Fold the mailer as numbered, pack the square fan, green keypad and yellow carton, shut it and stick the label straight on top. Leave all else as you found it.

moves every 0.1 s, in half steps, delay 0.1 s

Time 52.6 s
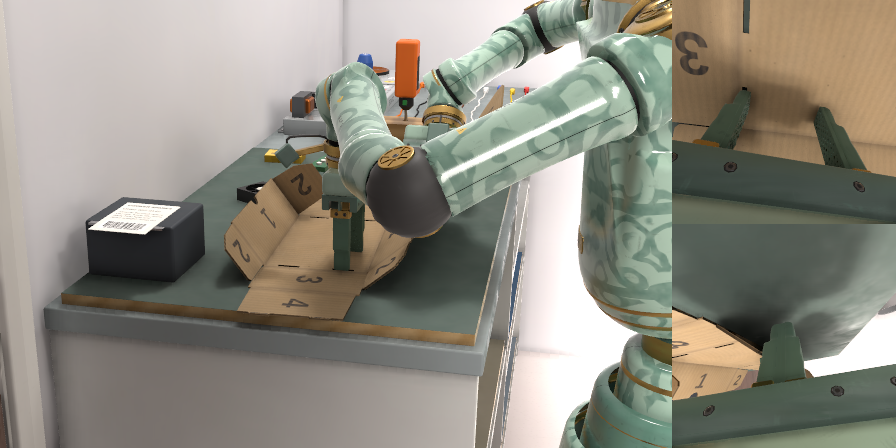C518 R537610610483573433597499475000e593552699 L505613562500600500525500597064e520569491

Le476432492
Le477428496
L502502502e480428502
Le483428507
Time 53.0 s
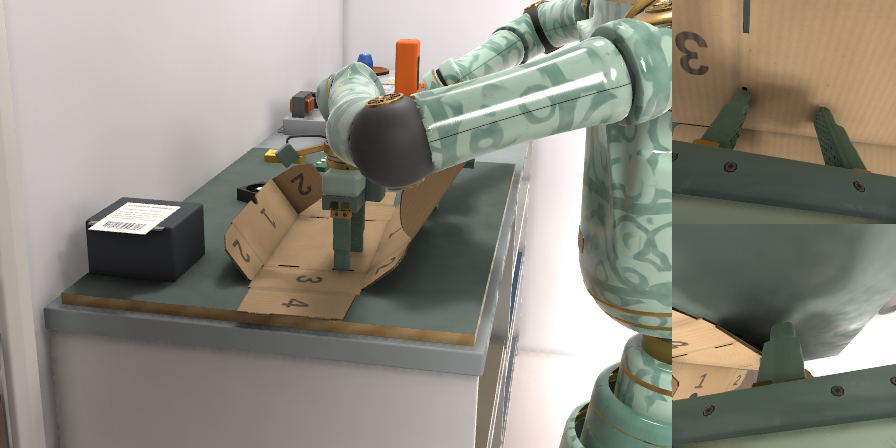C518 R537610610483573433597499475000e593552699 L505613562499600500525500597064e515555490

Le486424513
L502502502500502498500e489426516
Le494452513
L502502502500500500500
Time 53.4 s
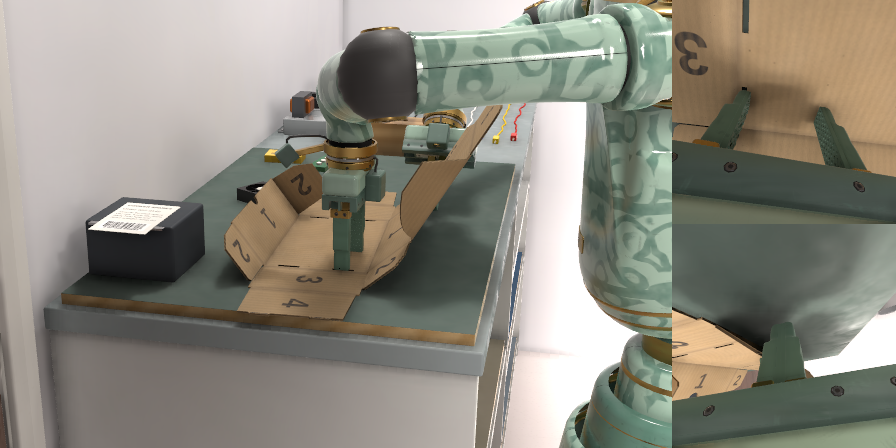C518 R537610610483573433597499475000e593552699 L504613562500600500525500597065e512537493

R500498500
hold
hold
R500500500500500500540 L489496506500492500500
R500500500500500500540 L480494510500484498500
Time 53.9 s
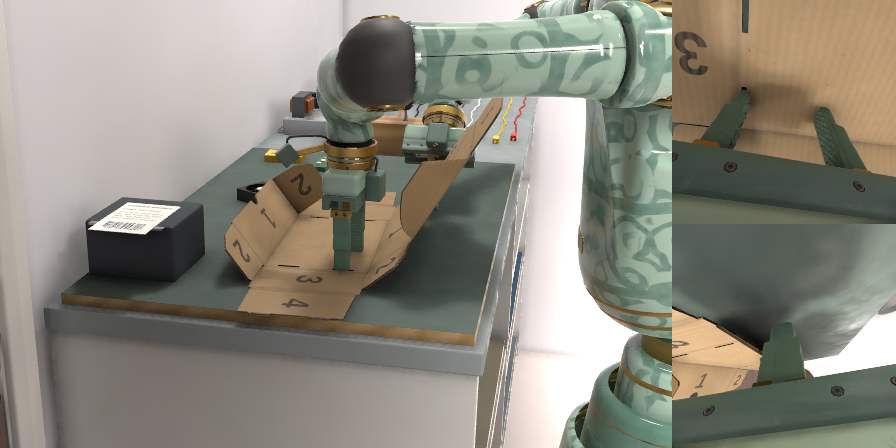C518 R537610610483573433597499475000e593552699 L504613562500600500524500597064e512537493

R500500500500500500540 L483506509500488498500
R500498500500498500462 L493522503
R493492503500492502500 L498520500
R481488508502486502500
